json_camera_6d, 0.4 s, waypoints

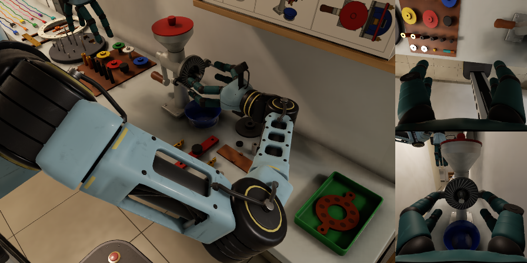R 21 -131 782, -69 -46 56, 72 -52 46, 76, tips 19 -46 131, 19 46 131, -19 46 131, -19 -46 131. L -303 -286 877, 8 72 69, 76 40 -51, 112, tips 19 66 131, 19 -66 131, -19 -66 131, -19 66 131. Base. Camera 595, -8 -72 -69
{"right": {"position": [0.021, -0.131, 0.782], "rotation": [-0.082, -0.722, -0.687, 0.721, -0.519, 0.459], "gripper": 0.076, "thumb": [0.019, -0.046, 0.131], "index": [0.019, 0.046, 0.131], "middle": [-0.019, 0.046, 0.131], "ring": [-0.019, -0.046, 0.131]}, "left": {"position": [-0.303, -0.286, 0.877], "rotation": [0.644, -0.563, 0.518, 0.761, 0.400, -0.511], "gripper": 0.112, "thumb": [0.019, 0.066, 0.131], "index": [0.019, -0.066, 0.131], "middle": [-0.019, -0.066, 0.131], "ring": [-0.019, 0.066, 0.131]}, "base": [0.000, 0.000, 0.000]}

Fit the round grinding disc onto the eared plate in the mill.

{"right": {"position": [0.054, -0.108, 0.759], "rotation": [-0.279, -0.691, -0.667, 0.603, -0.666, 0.439], "gripper": 0.065, "thumb": [0.019, -0.040, 0.131], "index": [0.019, 0.038, 0.131], "middle": [-0.019, 0.038, 0.131], "ring": [-0.019, -0.038, 0.131]}, "left": {"position": [-0.302, -0.286, 0.876], "rotation": [0.644, -0.564, 0.518, 0.761, 0.400, -0.510], "gripper": 0.112, "thumb": [0.019, 0.066, 0.131], "index": [0.019, -0.066, 0.131], "middle": [-0.019, -0.066, 0.131], "ring": [-0.019, 0.066, 0.131]}, "base": [0.000, 0.000, 0.000]}
